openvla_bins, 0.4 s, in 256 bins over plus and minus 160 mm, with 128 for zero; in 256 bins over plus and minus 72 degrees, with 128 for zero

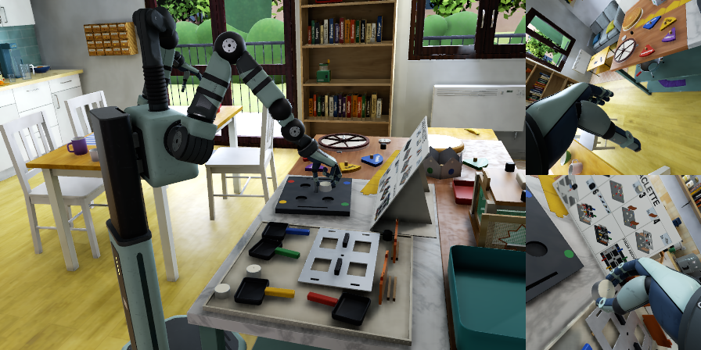R 195 23 1365, 6 93 36, 100 -4 -6, 32, tips 12 15 104, 20 59 105, 5 60 105, -9 36 47. L -300 -375 1906, 5 93 36, -86 23 -46, 81, tips 13 10 103, 18 -89 104, 3 -89 105, -11 -90 102. Base. Camera 1518, -5 -93 -36

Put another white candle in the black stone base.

117 102 202 127 110 121 54 128 128 128 128 128 128 128 128 128 128 128 128 128 128 129 128 128 128 255 128 128 128 128 128 128 128 128 128 128 128 128 128 128 128
